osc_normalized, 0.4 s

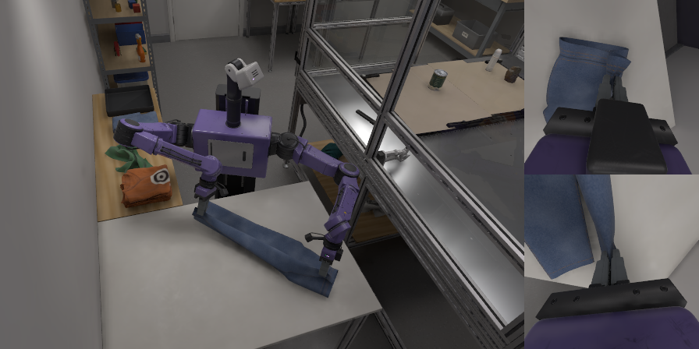R 373 -86 97, 38 -14 -91, 85 -33 40, 7. L 586 421 84, 31 -7 -95, 89 -33 32, 8. Base. Camera 1365 154 1329, -71 0 -70, -8 99 7

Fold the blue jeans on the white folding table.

[-0.219, 0.079, -0.216, -0.007, -0.020, -0.001, 0.85, -0.122, 0.049, -0.136, -0.099, -0.152, -0.011, 0.90, 0.000, 0.000, 0.000]
